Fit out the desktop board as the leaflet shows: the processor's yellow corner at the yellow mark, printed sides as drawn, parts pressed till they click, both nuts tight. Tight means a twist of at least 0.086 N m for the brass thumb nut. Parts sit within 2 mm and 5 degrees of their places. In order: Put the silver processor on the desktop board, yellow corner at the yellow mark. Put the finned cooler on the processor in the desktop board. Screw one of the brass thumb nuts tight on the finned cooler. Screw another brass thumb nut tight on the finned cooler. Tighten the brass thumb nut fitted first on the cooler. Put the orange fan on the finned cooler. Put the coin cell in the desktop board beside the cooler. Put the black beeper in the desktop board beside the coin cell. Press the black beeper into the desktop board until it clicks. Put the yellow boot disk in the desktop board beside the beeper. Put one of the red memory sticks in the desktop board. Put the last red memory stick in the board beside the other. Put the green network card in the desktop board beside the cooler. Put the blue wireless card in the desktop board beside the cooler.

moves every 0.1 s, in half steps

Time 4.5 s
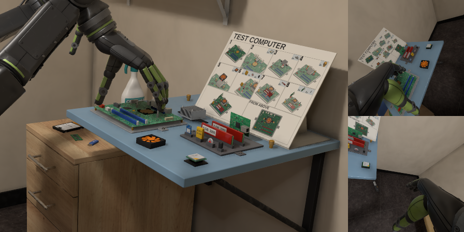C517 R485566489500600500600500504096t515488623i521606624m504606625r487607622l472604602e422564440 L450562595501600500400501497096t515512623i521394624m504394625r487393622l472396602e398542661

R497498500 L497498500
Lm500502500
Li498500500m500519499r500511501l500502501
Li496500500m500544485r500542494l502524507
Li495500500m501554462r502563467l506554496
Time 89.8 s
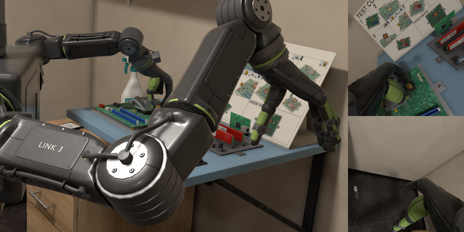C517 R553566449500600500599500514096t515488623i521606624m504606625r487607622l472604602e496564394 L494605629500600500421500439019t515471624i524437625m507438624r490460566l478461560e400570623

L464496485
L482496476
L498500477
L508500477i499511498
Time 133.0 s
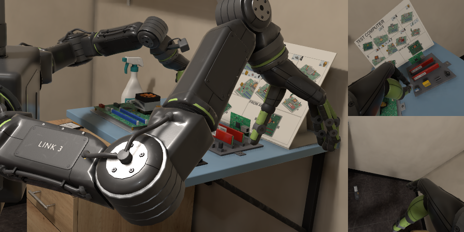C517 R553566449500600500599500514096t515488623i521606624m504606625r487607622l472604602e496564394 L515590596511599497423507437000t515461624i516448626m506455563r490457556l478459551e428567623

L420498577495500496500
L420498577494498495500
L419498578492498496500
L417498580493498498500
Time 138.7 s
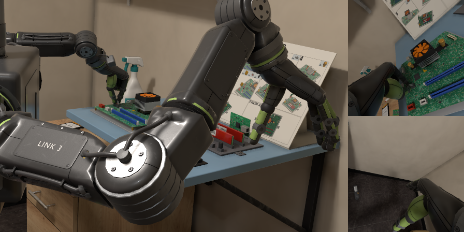C517 R553566449500600500599500514096t515488623i521606624m504606625r487607622l472604602e496564394 L462609649502599514426511433000t515460624i517448626m506455563r490457556l478459551e368567610

L500494497t502490497i502511496
Lt501497499i501504499
L500490497t500501500i500499500
L500486497t500503500i499497500
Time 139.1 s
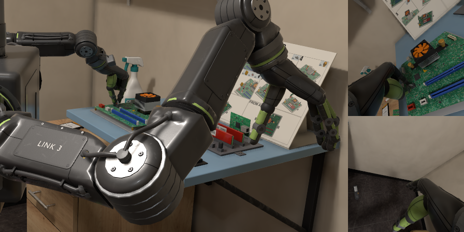C517 R553566449500600500599500514096t515488623i521606624m504606625r487607622l472604602e496564394 L462608649502599514426511433000t515462624i517446626m506455563r490457556l478459551e368567610

L500478500t500505500i499496500
L502470499t500516500i498482499m500499503r500500503l500501504
L510452490t500514500i499483499m500501504r500501504l500501503
L522438476500502500500m500501508r500502507l501502506
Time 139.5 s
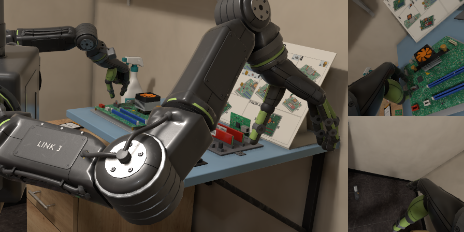C517 R553566449500600500599500514096t515488623i521606624m504606625r487607622l472604602e496564394 L462601648502599514426511433016t515475624i515432625m506455566r490458559l478459554e369566610

L547446452497504500500i500496500r500501504l501500503
L567464432m500500506r500499503l500500503e562504536
L577480422497502500500m500500502r500500502l500500502
L578492421i500501500m500500502r500500502
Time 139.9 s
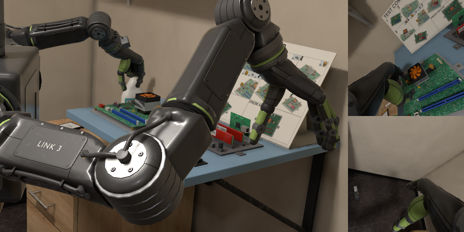C517 R553566449500600500599500514096t515488623i521606624m504606625r487607622l472604602e496564394 L475593635503599512425510435021t515478624i515428625m506456573r490459564l478460558e381566617

L577498420497502500500
L577498420r500501501l501500501
L577498420497502500500
L579498418r500501501
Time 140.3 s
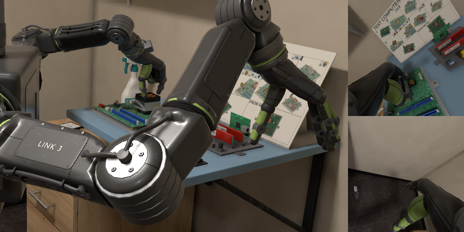C517 R553566449500600500599500514096t515488623i521606624m504606625r487607622l472604602e496564394 L492593618503599510424509435021t515478624i515428625m506457574r490460565l479460559e402566623

L577498420499502498500
L577498420499502498500
Re499500498 L577498420497502500500e613502488
L577498420497504500500e613500478
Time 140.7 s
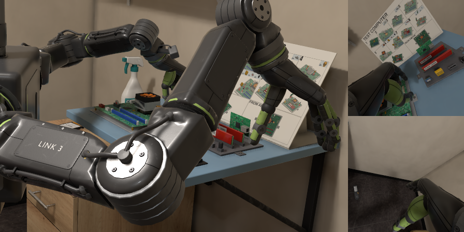C517 R553566449500600500599500514096t515488623i521606624m504606625r487607622l472604602e496564394 L510593601504600508423508436021t515478624i515428625m506457574r490460566l479460559e428568623

Re499500498 L576496418e607498470
L574500419499502498500
L576498421498502497500
L574504422
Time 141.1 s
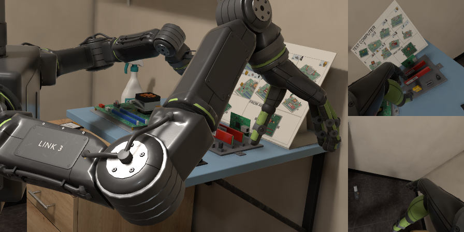C517 R553566449500600500599500514096t515488623i521606624m504606625r487607622l472604602e496564394 L527593583505600506422508437021t515478624i515428625m506457574r490460566l479460559e451568615

L567526430497502500500
L557546440496502498500
L534550465498502497500e527516480
L511542484
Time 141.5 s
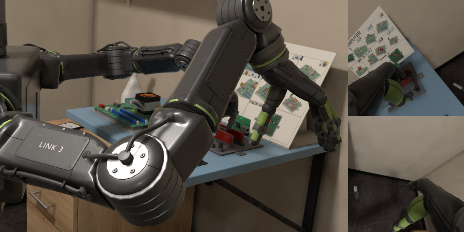C517 R553566449500600500599500514096t515488623i521606624m504606625r487607622l472604602e496565394 L540602570505600504422507438021t515478624i515428625m506457574r490460566l479460559e464571607

L500524497
L500510500
L498506501
hold
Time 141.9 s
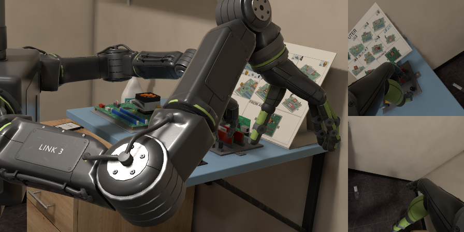C517 R553566449500600500599500514096t515488623i521606624m504606625r487607622l472604602e496565395 L540606570506600504422507438021t515478624i515428625m506457574r490460566l479460559e464572607

hold
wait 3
L496498501
hold
hold
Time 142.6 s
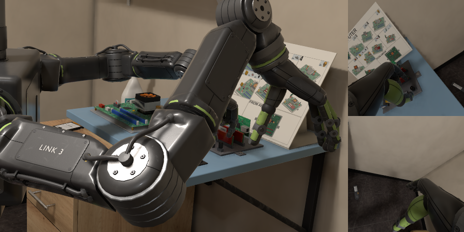C517 R553566449500600500599500514096t515488623i521606624m504606625r487607622l472604602e496565395 L540606570506600504421507438021t515478624i515428625m506457574r490460566l479460559e463573607

hold
L496504498t500496500i500504500e497494502
L495510496
L496518498t500496500i500504500
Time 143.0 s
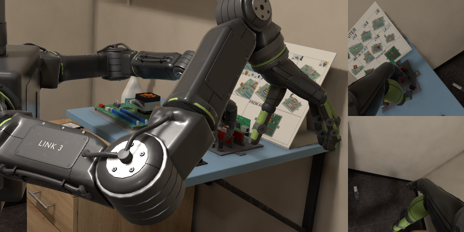C517 R553566449500600500599500514096t515488623i521606624m504606625r487607622l472604602e496564394 L539608570506600504421507439016t515474624i515431625m506457574r490460566l479460559e463572607

L497524500t500496500i500505500
L499516498
L499510498t500497500i500505500
Lt500497500i500505500
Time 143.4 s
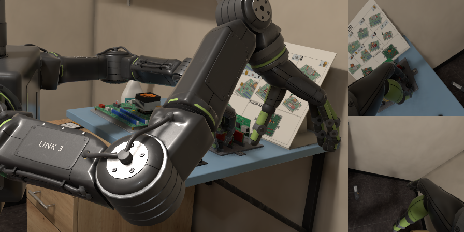C517 R553566449500600500599500514096t515488623i521606624m504606625r487607622l472604602e496564394 L539611569506600504421507439009t515471624i515437625m506456574r490460566l479460559e463574607

Lt500497500i500505500
Lt500496500i501505500
Lt500496500i501505500
Lt500496500i501505500
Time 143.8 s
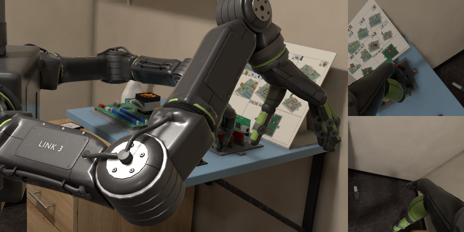C517 R553566449500600500599500514096t515488623i521606624m504606625r487607622l472604602e496564394 L539611570506600504421507439003t515467624i516442626m506456574r490460566l479460559e463574607

Lt500496500i499500500
Lt500497499i500505498
Lt500494498i501510497m500500498r500499498l500500498
Lt501490496i502513495m500500497r500500497
